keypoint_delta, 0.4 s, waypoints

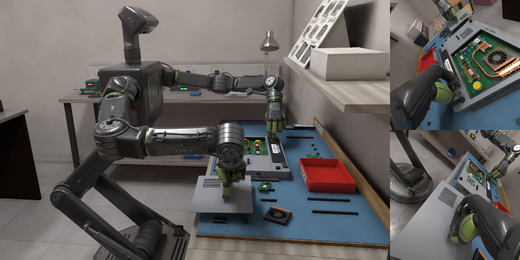R 73 444 794, 0 100 0, 15 0 99, 19, tips 16 23 107, 17 69 108, 6 45 63, -10 43 56, -22 42 51. L 293 425 1203, 1 100 0, 15 0 99, 9, tips 15 -34 125, 23 -58 125, 6 -58 126, -10 -40 66, -21 -39 60. Base. Camera 485, -1 31 95, 100 3 0

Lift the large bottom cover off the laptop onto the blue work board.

R500525502502500514498500485t501515494i503483492m500500500r500499500l501499500 L501505501500500505498500496t500501500i500500500m500500500r500500500l500500500 B500500500
